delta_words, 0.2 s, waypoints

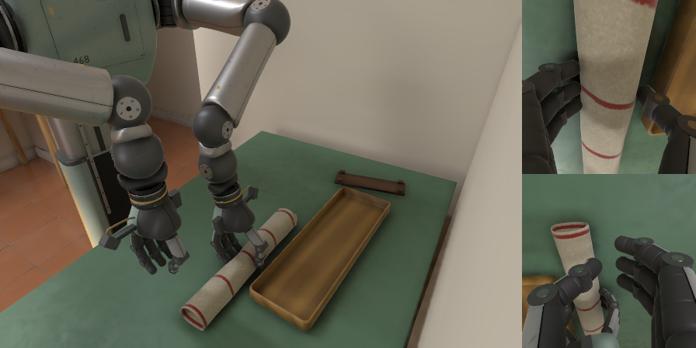R -189 487 456, 1 100 -1, -83 1 56, 13, tips 0 -16 145, 23 15 147, 0 15 147, -23 15 147. L -50 575 551, 18 98 -12, 81 -22 -55, 58, tips 0 38 145, 23 -37 147, 0 -37 147, -23 -37 147. Camera 601, -1 54 84, 100 3 0

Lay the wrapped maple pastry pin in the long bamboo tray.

R left 7 up 1 away 1 tipaway 0 open 1t500499500i500501500m500501500r500501501 L right 1 down 3 near 1 ccw 1 close 1t500501500i500500500m500501500r500500500
